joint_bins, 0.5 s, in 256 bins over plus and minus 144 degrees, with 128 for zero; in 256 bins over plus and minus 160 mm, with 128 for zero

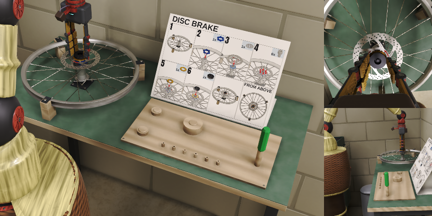R joints 1 28 28 76 0 48 20, 683 -11 136, 0 0 -100, -36 -93 0, 41. Torso joints 251. Base. Camera -619 -385 969, 78 4 -63, 9 -99 4

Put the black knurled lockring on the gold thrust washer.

128 128 128 128 128 127 185 63 128 128 128 128
